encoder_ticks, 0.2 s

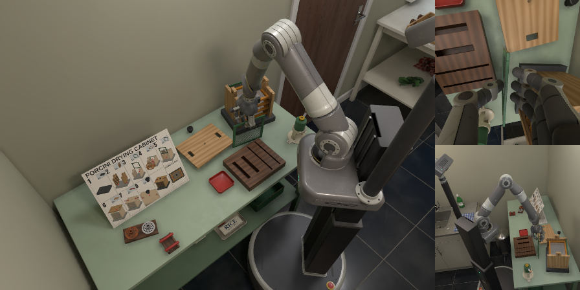R joints 27 38 -22 121 29 25 -26, 388 -350 179, 5 -9 -99, 54 -83 10, 13, tips 0 -19 176, 30 18 178, 0 17 178, -30 17 178. Torso joints 981. Base. Camera 372 781 1357, 9 -63 -77, -99 -12 -1
2351,2480,1794,3420,2375,2331,1753,13,0,-19,176,30,18,178,0,17,178,-30,17,178,981,0,0,2048

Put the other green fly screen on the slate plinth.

2351,2480,1794,3420,2375,2331,1753,4,0,-16,176,30,13,178,0,11,178,-30,12,178,981,0,0,2048
